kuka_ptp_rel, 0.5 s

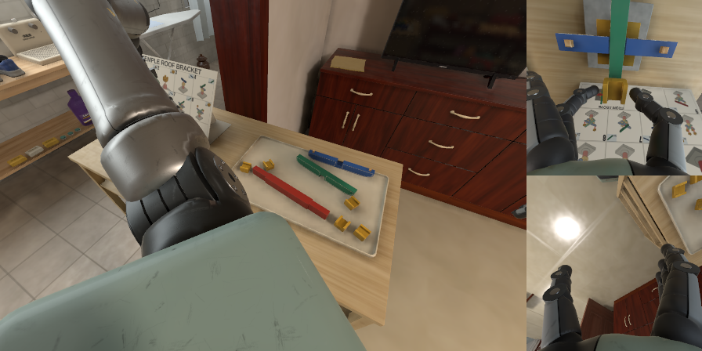R joints 132 -3 -127 69 -71 52 66, 590 -12 294, 0 0 -100, 0 100 0, 126, tips 0 -75 145, 23 74 147, 0 74 147, -23 74 147. L joints 26 124 -83 60 -56 51 -8, 24 853 189, 0 0 -100, -60 80 0, 45, tips 0 32 145, 23 -101 131, 0 -31 146, -23 -102 130. Torso joints 675. Base. Head 65 48. Camera 86 75 600, 28 60 -75, 91 -42 0

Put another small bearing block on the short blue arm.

R: PTP_REL {A1 -0.01, A2 0.06, A3 0.01, A4 0.05, A5 0.01, A6 -0.04, A7 0.01}
L: PTP_REL {A1 -1.63, A2 1.00, A3 1.00, A4 -0.18, A5 -0.56, A6 1.47, A7 -0.43}
L: SET_index({index_x 0.0, index_y -1.3, index_z -0.7})
